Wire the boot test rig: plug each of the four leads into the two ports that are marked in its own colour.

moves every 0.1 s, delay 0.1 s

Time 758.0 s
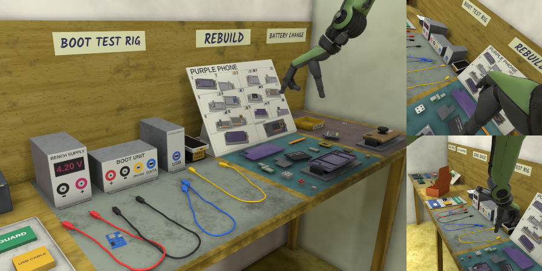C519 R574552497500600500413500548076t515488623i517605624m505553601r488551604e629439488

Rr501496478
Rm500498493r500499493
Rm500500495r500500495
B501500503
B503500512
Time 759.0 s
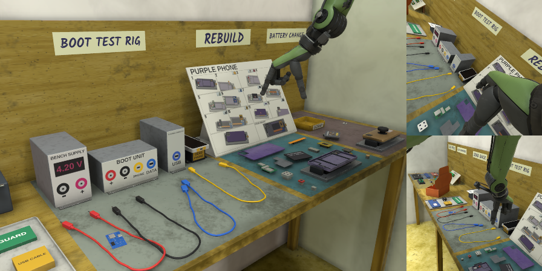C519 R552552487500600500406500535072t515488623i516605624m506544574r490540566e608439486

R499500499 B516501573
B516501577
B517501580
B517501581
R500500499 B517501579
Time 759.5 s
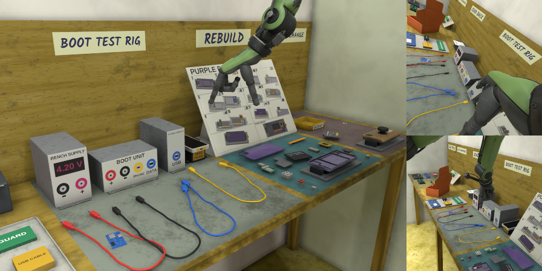C519 R518552463500600500401500511072t515488623i516605624m506544574r490540566e576439477

B516501575
B515501569
B513501561
B511501552
B509501541
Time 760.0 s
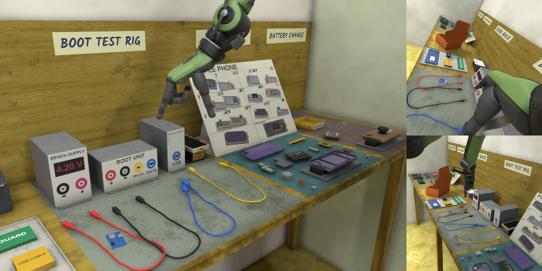C519 R489552428500600500401500484072t515488623i516605624m506544574r490540566e538439455

R502499501 B507500529
B504500515
R501499502
R501499502
hold
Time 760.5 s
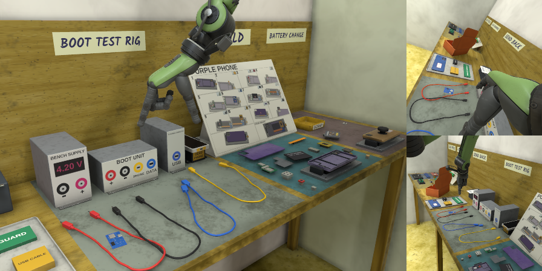C519 R484552420500600500402500479072t515488623i516605624m506544574r490540566e532439450

hold
hold
R495498503499503502500t500503501i500497501
R491494508498506504500t500511501i499489501
R487491514497509507500t500511501
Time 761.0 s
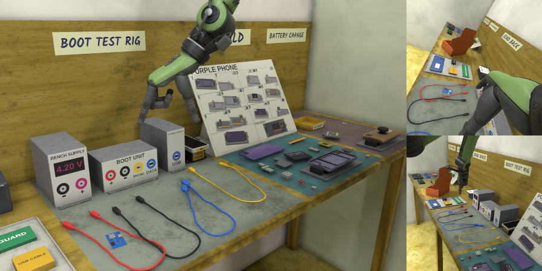C519 R483551421498600499402498481069t515489623i516604624m506544574r490540566e532439450

R485489520497512509500t500512500i500488498
R485488527497514511500t500509496i500487489
R485487532496515511500t500511491i501485483
R487487534496516511500t501513483i501489485
R489488536496516511500i501490492
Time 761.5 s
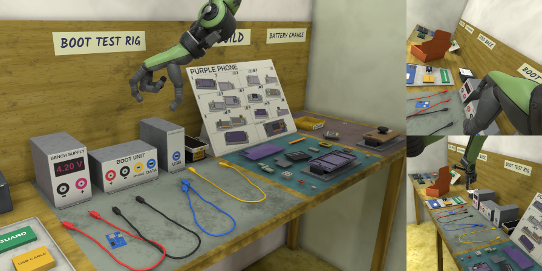C519 R474545434481598495402481505037t516509619i516579612m506544574r490540566e538442461

R492490536496516510500t500511490i501490498
R494491536496517510500t500510497i501488500
R497492537496517510500t501511499i501495500
R499494537496517509500t501509500i500495500
R502496537496517509500t501506500i500497500
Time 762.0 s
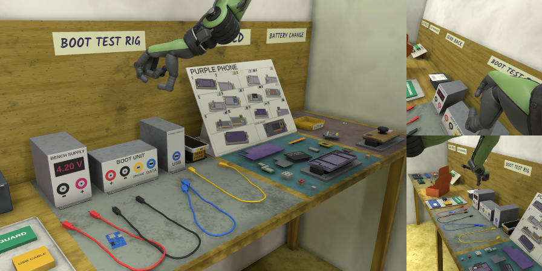C519 R470540453462592496413466535015t517525607i517567608m506544574r490540566e549449474

R504497537496517509500t500498500i501496499
R507499537495518508500t500503497i502489495m500500498r500501498
R509501536495518508500t500501500i500499500m500500501r500501500
R512504535495518507500t500501499i500499500m500500501
R514506534496518507500t500500501i499505502r500500501
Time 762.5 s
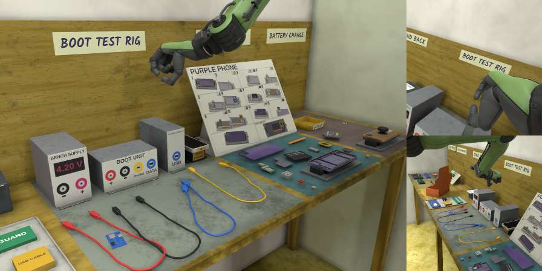C519 R472540473448586502435459563006t517530606i518560606m506543574r490541566e560459483

R517508532496518506500
R518510530495517506500
R517510524496514505500
R514507519497511503500e528535508
R511507513497510501500e538553508
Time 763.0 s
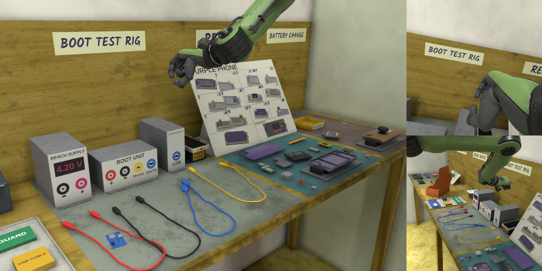C519 R480544488442580511460459582008t517530606i518563607m506543575r490541566e569470488

R512510511496510501500
R516513514496513502500
R521518517495516503500
R525523516494518503500
R528525515494519502500
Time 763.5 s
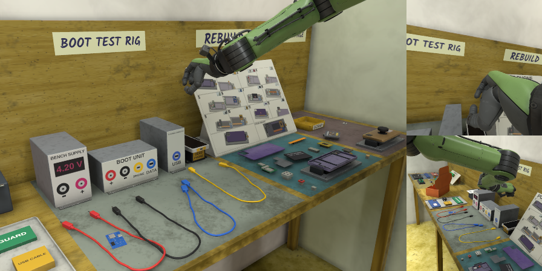C519 R489551496443580518482466592008t517530606i518563607m506543575r490541566e582490489

R530528511493519502500
R531530507493518501500
R531532502493518500500
R530533498493518499500
R531535493492518499500
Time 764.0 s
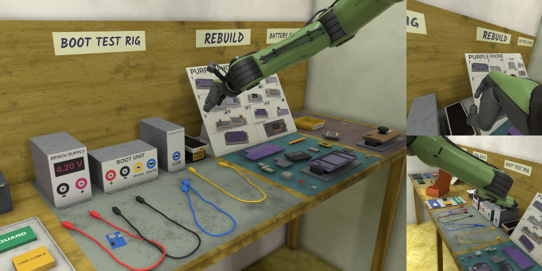C519 R504567501449582527514478596008t517530606i518563607m506543575r490541566e590506485

R531536489492518499500
R531536484492518497500
R530536479491517496500
R527534475492515496500
R523530475492513497500
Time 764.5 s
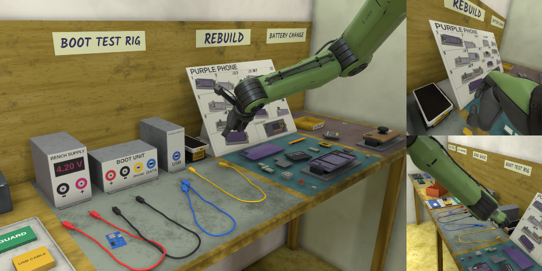C519 R521586494461588528543490590008t517530606i518563607m506543575r490541566e596524475

R517523479494510497500
R512516484496507497500
R506509491498504498500
hold
hold
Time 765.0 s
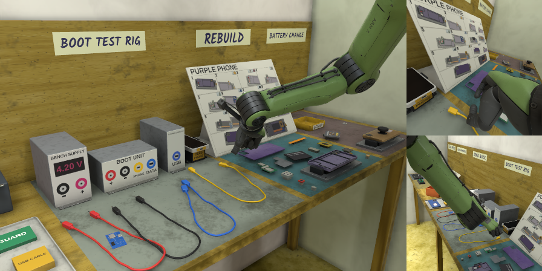C519 R528595486469592526555495583008t517530606i518563607m506543575r490541566e598534466

R500500500500500500500
R499501500
R496506501499501501500
R493511503498501501500
R490517505497502501500
R489520505497502501500
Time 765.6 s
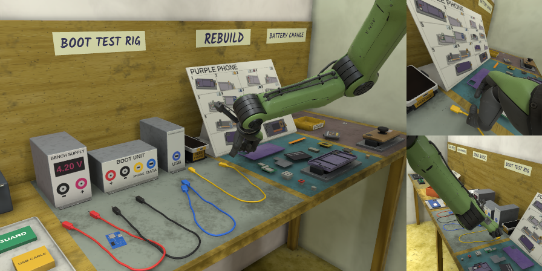C519 R526599487469592524557498582008t517530606i518563607m506543575r490541566e596536464

R490521504496502501500
R492519503497502500500
R494517502497501499500
R496515502498501498500
R499512501498500498500
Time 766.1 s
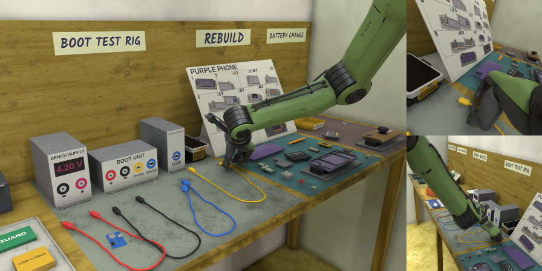C519 R522609488470594519559502581008t517530606i518563607m506543575r490541566e590539459

R499508500499500498500
R500504500
Ri500500501
hold
Rt500500501
R501503501500500500500t500503501i500497501
Rt500504501i500496501
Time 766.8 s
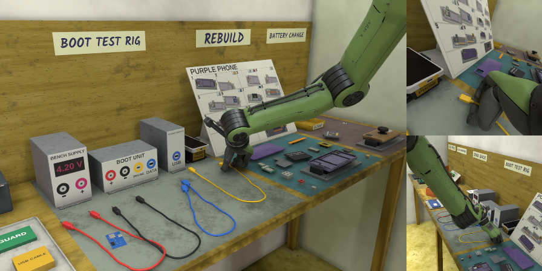C519 R522611488472594518559502581008t517531606i518563607m506543575r490541566e589540458

hold
R500503501t500503500i500496501
Ri500496501
Rt499502500i500496501
Rt499502500i500496501
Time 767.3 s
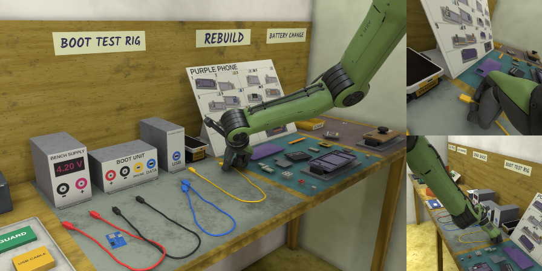C519 R522611488472594518559502581001t518535606i518558607m506543574r490541566e589540458

Rt499503501i500496501
Ri501496501
Rt500503501i500496501
Ri500500501
R501503501t500499500i500499500
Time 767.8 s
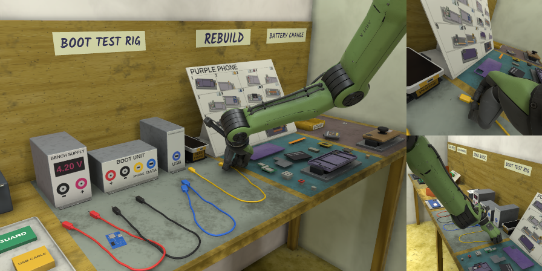C519 R522611488472594518559502581000t518538606i519554608m506543574r490541566e589540458

Rt500502498i500496498m500500498r500500498
Rm500500497r500500497
Rt500503499m500500497
Rm500500497r500500497
Rm500500497r500500497
hold
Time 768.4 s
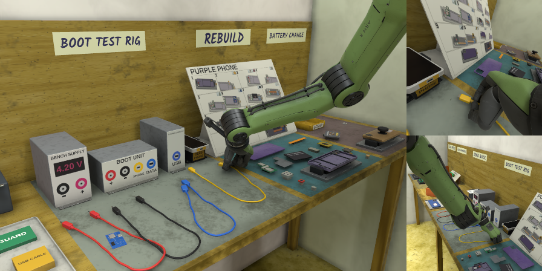C519 R522611488472594518559502581000t518537605i519553607m506544571r490541562e589540458

Rm500500497r500501498
hold
R501501500
R500499500
R499490500501499500500
R498481499503500500500
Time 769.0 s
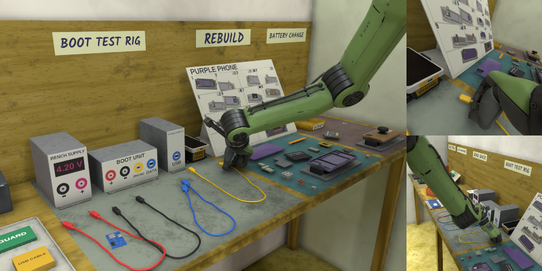C519 R522611488472594518559502581000t518537606i519553607m506544567r490542560e589540458

R496476499504505500500i501496498r500500499
R494476498503511500500t500502499i500497499m500501499
R484474496503515502500
R475473495501515504500t500503499
R473484497499512505500
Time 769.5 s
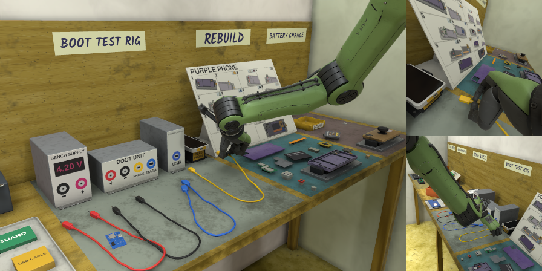C519 R517598487474593527571499571000t518537606i519552608m506544566r490542559e581539457

R477499501498507504500m500500501
R487511504498503503500i501497498
R495514506498500501500
R500511504
hold
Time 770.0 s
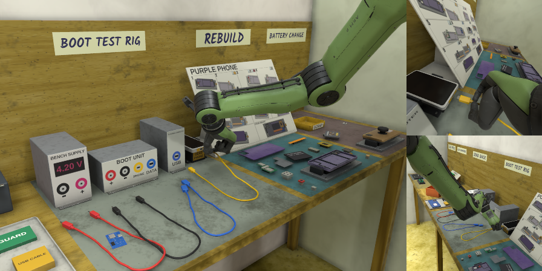C519 R509599488472592527577505564000t518537607i519552608m506544567r490542559e574539454

hold
hold
R499500501500502500500
R498500501500504499500
R498500501499506499500
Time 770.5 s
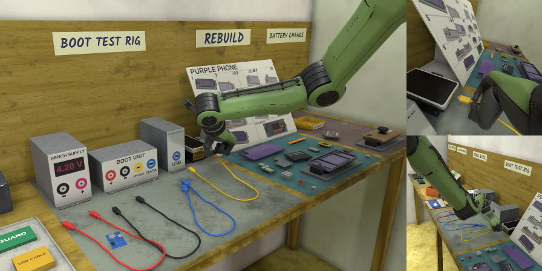C519 R509600489472592527578505563000t518537607i520552608m506544567r490542559e572539453

R498500501499505499500
R499500501500503499500
R500500501
hold
R500500501500500500500
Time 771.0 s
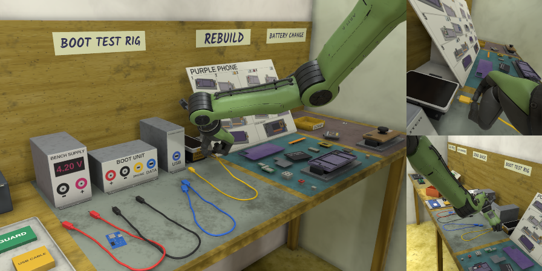C519 R508600489475593528581504558000t518537607i520552608m506544567r490542559e570538452

hold
hold
hold
R499500500
R498500501
R498500502
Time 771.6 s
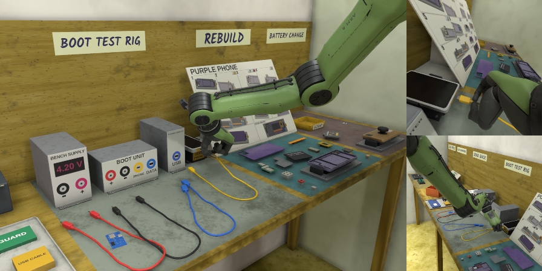C519 R508600490475593528581504558000t518537607i520552608m506544567r490542559e569538452

R498500502
R498500503
R497500504
R494499506500501501500
R491498507499500501500
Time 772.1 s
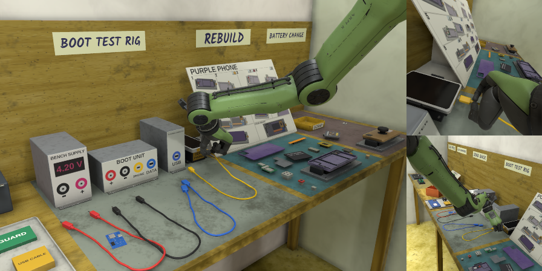C519 R507601491476593528581504558000t517537607i520552608m506544567r490542559e567537452

Rt502504498i500496498m500500499
R495499504t502505498i501495498m500500498r500500499
R496499504t502506497i501494497m500500497r500501498
hold
Rt501507497i501493496m500500498r500501498
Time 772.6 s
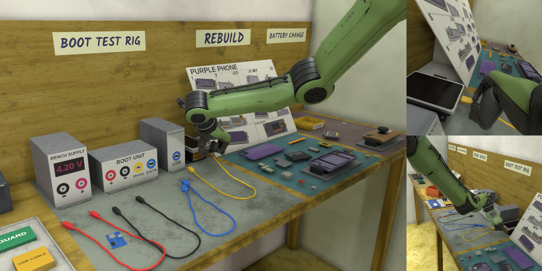C519 R505600492475593527581505558000t517537606i519553608m506545565r490542558e566537452

Rt502507496i502492495
R495500505t502508496i502491495
R494501507
R491500507m500501499
R488498508t501509495i496492496
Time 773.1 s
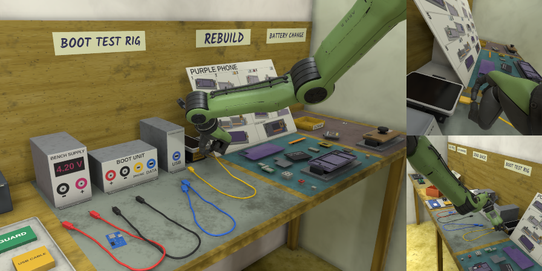C519 R506601492476593527582504557000t518537607i524553608m506544563r490543556e566537452

R486498508500499502500
R486498509
R489500508499499501500
R489501508
R489501509
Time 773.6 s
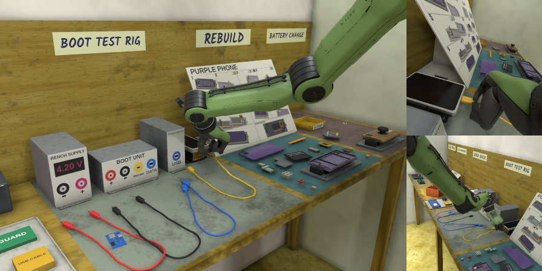C519 R505600492475593527582505557000t515538606i519554607m506545563r490543556e565536452

R490500511
hold
hold
R491500509t504510495i502489495
R492500507i502488494
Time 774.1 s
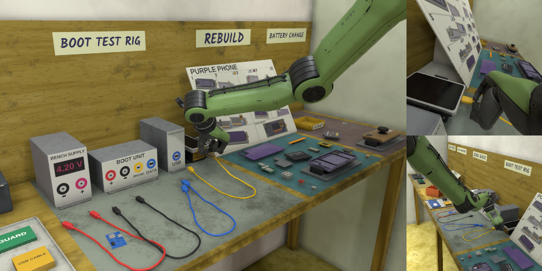C519 R505600492475593527582505557000t515538606i519554607m506545563r490543556e565536452

R494501506500500500500
R495501504i502488494
Rt503508496i501492496m500499503r500499502
Rt502502499i499499499m500499506r500498506
Rt502499500i499504500m500498508r500498506
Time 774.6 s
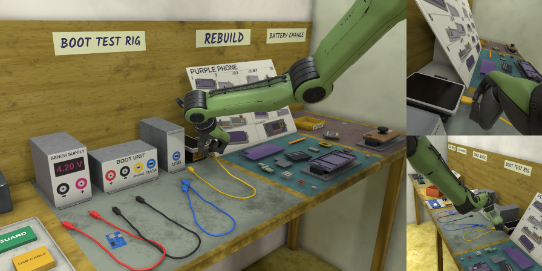C519 R505600492475593527582505557000t515538606i519554607m506545563r490543557e565537452

Rt502498501i499505501m500500506r500499506
Rm500501504r500499505
R497501504t502494501i499507502m500500502
R499501503t502493501m500500502
R501501501t503493501i499507502
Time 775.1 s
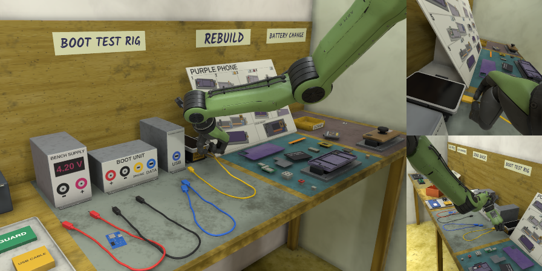C519 R505600493475593527582505557000t516537605i518559607m506544572r490540566e565537452

Rt504494502i500501500m500500502
R500500499i500498500
hold
hold
R501490499501501499500t499499500i500502499
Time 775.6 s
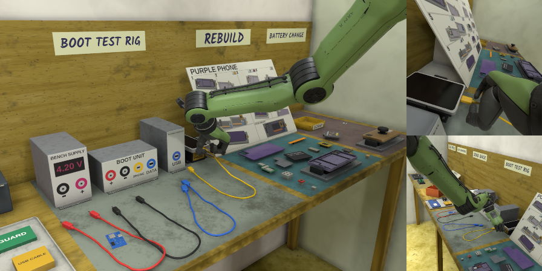C519 R505601492475593527582505557007t519530607i518561608m507544574r490540566e566537452

R505480495503501498500t498500500
R514480486504498500500
R524487478505495503500
R537498473504494503500
R546505471502495502500
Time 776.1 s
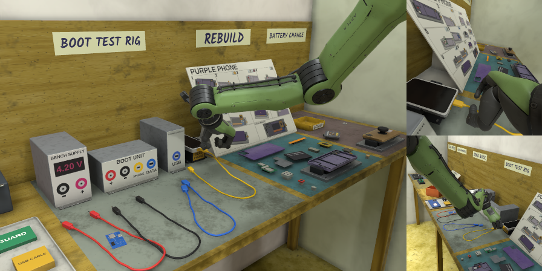C519 R510594488474591532580503560008t518530607i518563607m507544574r490540566e574538455

R550507471501497500500
R548504473500497500500
R544502475
R539500479499499499500
R530499484499499499500
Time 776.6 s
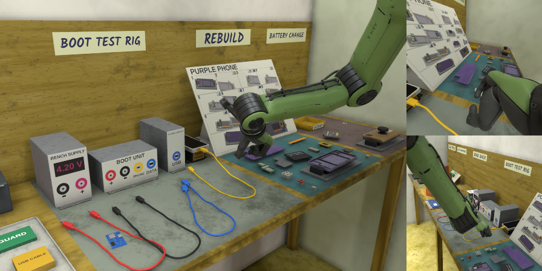C519 R534595474470590531576503565008t518530607i518563607m507544574r490540566e599540459

R521499489499499499500
R511500493
hold
hold
hold
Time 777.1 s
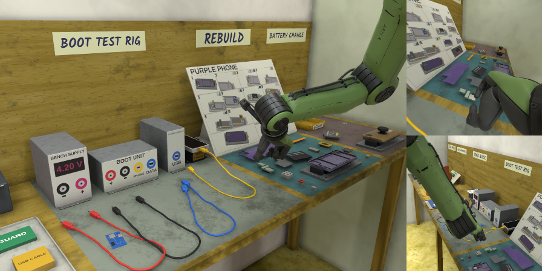C519 R544595469470591530575503566008t518530607i518563607m507544574r490540566e607539460

hold
B501500501
B505500508
B513500520
R498500499500500500500 B524501536
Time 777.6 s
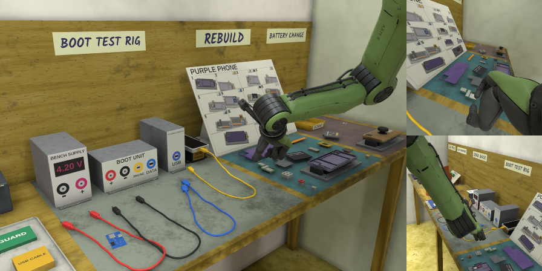C519 R542595468470591529574503567008t518530607i518563607m507544574r490540566e606539459

B534502551
B541502562
R497500499 B546503568
B550503574
R500499499 B552504577
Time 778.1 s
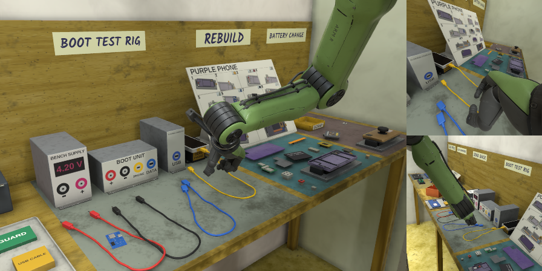C519 R505595443464591522559503580008t518530607i518563607m507544574r490540566e573539449

B552504576
B549504572
B544503563
B537502553
B529502541
